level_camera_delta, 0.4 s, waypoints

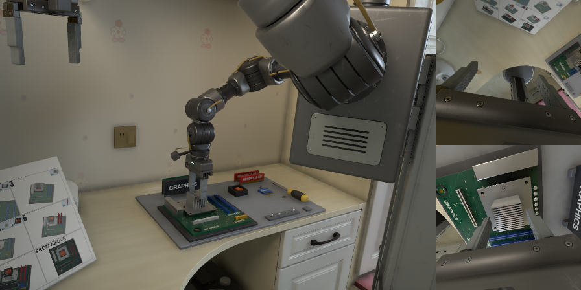R -36 497 1154, 0 100 0, -53 0 85, 66. L -301 45 662, 0 100 0, 41 0 91, 110. Base. Camera 1351, 2 27 96, 100 -7 0

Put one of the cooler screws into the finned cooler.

R575462499501547500500 L500500500 B500500500
